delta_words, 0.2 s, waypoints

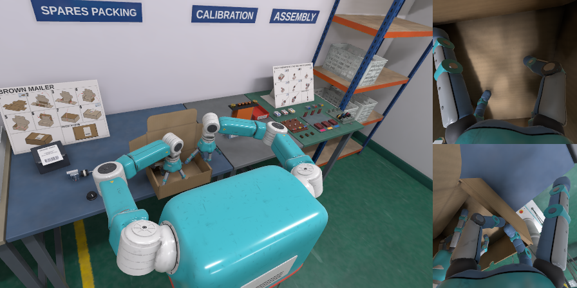R 49 791 859, -4 100 5, 51 6 -86, 3, tips 0 -9 117, 90 0 114, 0 7 117, -93 0 111. L -91 868 790, 1 100 2, -93 1 37, 81, tips 0 48 123, 96 0 109, 0 -47 123, -94 0 110. Base. Camera 1663, 9 63 78, 99 -14 0

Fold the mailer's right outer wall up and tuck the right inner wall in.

R right 5 up 24 away 2 ccw 1 open 36t500480508i504500497m500516507r497500498 L left 4 up 9 away 1 tipaway 0 open 23t500513500i500500500m500489502r498500498 B500500500
